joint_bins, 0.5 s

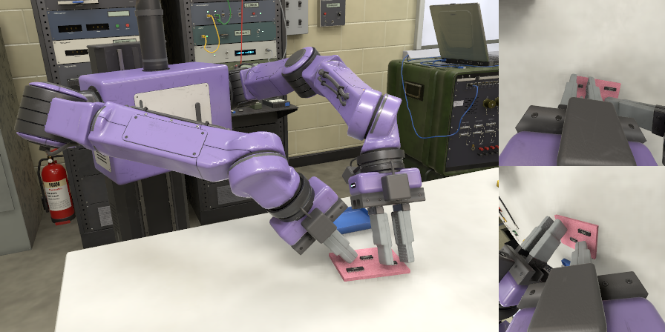R joints 106 20 63 62 -22 -55 57, 675 -23 21, 22 60 -77, -27 -72 -64, 0. L joints 106 0 54 40 -36 -63 19, 733 19 24, 41 -23 -88, -50 -87 0, 20. Torso joints 618. Camera 1033 -463 364, -75 56 -34, 61 79 -5

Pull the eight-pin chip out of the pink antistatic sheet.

128 128 128 128 128 128 128 0 127 128 130 128 126 127 129 42 128
